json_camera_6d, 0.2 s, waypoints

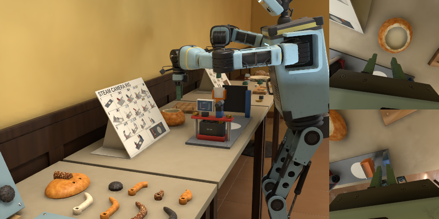R 299 -187 2099, 1 98 22, 39 -21 90, 14. L 76 -65 1940, 3 97 22, 22 -23 95, 40. Base. Camera 1376, -2 -97 -22
{"right": {"position": [0.299, -0.187, 2.099], "rotation": [-0.920, -0.075, 0.384, 0.391, -0.206, 0.897], "gripper": 0.014}, "left": {"position": [0.076, -0.065, 1.940], "rotation": [-0.975, -0.023, 0.221, 0.220, -0.225, 0.949], "gripper": 0.040}, "base": [0.000, 0.000, 0.000]}

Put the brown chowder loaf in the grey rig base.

{"right": {"position": [0.307, -0.208, 2.156], "rotation": [-0.924, -0.074, 0.376, 0.383, -0.201, 0.902], "gripper": 0.014}, "left": {"position": [0.044, -0.037, 1.994], "rotation": [-0.923, -0.068, 0.378, 0.384, -0.213, 0.898], "gripper": 0.040}, "base": [0.000, 0.001, 0.000]}
